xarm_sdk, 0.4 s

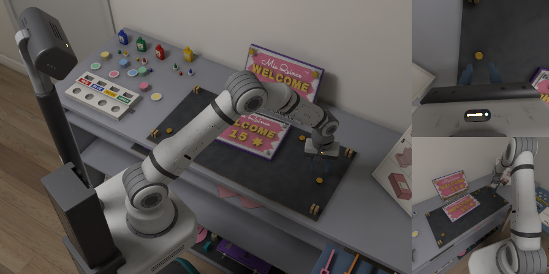R 641 -187 79, 3 -5 -100, -58 81 -6, 36. Base. Camera -318 -828 1487, 40 54 -74, 77 -63 -5
arm.set_servo_cartesian([641.5, -187.1, 79.1, -176.8, -0.3, -144.3])
arm.set_gripper_position(276)
base.move(0.0, 0.0, 0.0)

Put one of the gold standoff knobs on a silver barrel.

arm.set_servo_cartesian([637.2, -198.3, 55.6, -180.1, -0.1, -132.6])
base.move(0.2, 0.0, 0.0)
